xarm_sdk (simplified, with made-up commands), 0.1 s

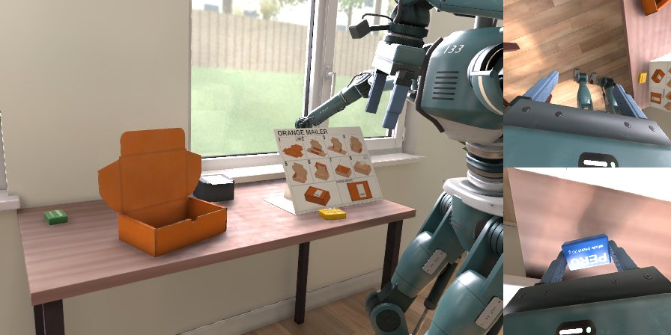R 336 -637 51, -8 6 -100, 57 82 0, 75. L 338 269 369, 14 -17 -98, -1 -99 17, 102. Base. Camera 569 985 410, 0 -98 -20, -100 0 4
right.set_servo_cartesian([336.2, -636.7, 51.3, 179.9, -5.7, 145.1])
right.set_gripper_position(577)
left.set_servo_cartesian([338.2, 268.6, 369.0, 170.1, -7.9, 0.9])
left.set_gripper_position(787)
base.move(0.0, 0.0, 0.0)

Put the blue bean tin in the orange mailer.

right.set_servo_cartesian([346.7, -626.7, 105.6, 180.7, -3.8, 154.1])
right.set_gripper_position(510)
left.set_servo_cartesian([338.1, 268.8, 369.0, 170.1, -8.0, 0.9])
